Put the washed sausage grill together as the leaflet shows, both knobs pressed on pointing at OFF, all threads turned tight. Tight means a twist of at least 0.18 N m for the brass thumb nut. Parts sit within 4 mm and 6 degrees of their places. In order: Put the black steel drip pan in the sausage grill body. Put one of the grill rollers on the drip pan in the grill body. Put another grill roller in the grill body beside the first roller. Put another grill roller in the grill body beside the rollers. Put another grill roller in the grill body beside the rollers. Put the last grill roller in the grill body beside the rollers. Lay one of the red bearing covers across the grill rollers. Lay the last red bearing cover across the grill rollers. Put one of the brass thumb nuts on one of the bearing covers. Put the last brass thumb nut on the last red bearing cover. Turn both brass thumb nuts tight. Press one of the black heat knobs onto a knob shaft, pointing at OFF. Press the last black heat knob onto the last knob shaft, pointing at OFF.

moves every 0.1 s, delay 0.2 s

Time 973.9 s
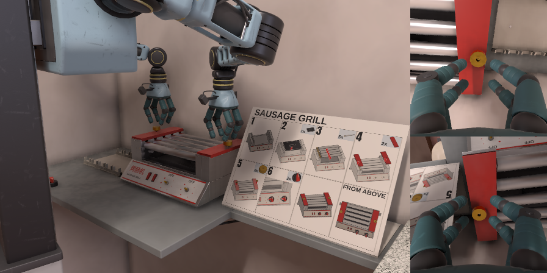C514 R512563512500600500430500571033t519475631i519525631m481525631r481476631e526496437 L457563571499600500419500559033t518524631i519475631m481476631r481524631e386485553

R500506499500501500500 L500505498500501500500
R500512499500502500500 L500510498500502500500
R500515500500503500500 L500514498500503500500
R500515500t500505500i500495500m500495500r500506500 L501514498500503500500t500496500i500505500m500505500r500495500
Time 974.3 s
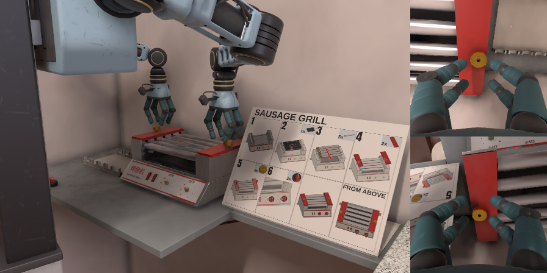C514 R512564512500600500430500572033t519475631i519525631m481525631r481476631e526496437 L457564571499600500420500560031t518523631i519476631m481476631r481524631e386485553

R500511500500500500500 L500510498500500500500
R500506499500502500500t500505500i500495500m500495500r500506500 L500505498500501500500t500499500i500502500m500502500r500498500
R498501502500522500500t500503499i500495499m500495499r500506498 L502501496500520500500t500491497i500515495m500515495r500485495
R496500505500547500500t500512495i500481492m500480492r500520491e492501506 L504500493500543500500t500480491i500530485m500529485r500470485
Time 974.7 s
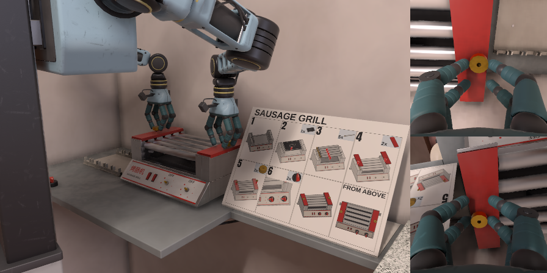C514 R512569513500600500431500573025t519480631i519521631m481521631r481480632e524498438 L457569571499600500421500561025t518521631i519479631m481480631r481520631e387487553

R496500508500566500500t500521490i500469483m500467483r500533482 L505499490500561500500t500474487i500537478m500536478r500464478
R497499510500574500500t500520490i500470482m500465480r500535480 L504499488500569500500t500478490i500532482m500522486r500478486
R500499511501577500500t500509496i500485492m500469484r500531484 L502499487500571500500t500480492i500529485m500515492r500485492
R502499510501578500500t500490505i500515507m500498501r500500501 L500498487500571500500t500483494i500526488m500512494r500488494
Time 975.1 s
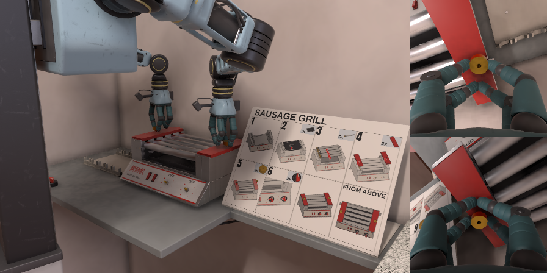C514 R511569515500600499476501597000t519492626i519503624m481519630r481482631e522499440 L458569569499600500458500591020t518519630i519482630m481495625r481505625e388487553

R505499509501578499500t500489505i500516507e487501511 L497498487500572500500t500484494i500524489m500510495r500490495
R508499508500578500500e488499511 L495499488499572500500t500485495i500522491m500509496r500491496
R510500506500578500500i500508503m500496500r500503500e489499508 L493499489499572500500t500486496i500520492m500507497r500493497
R510500503500574500500r500504499e491500507 L492499491500568500500t500490497i500515495m500505498r500495498
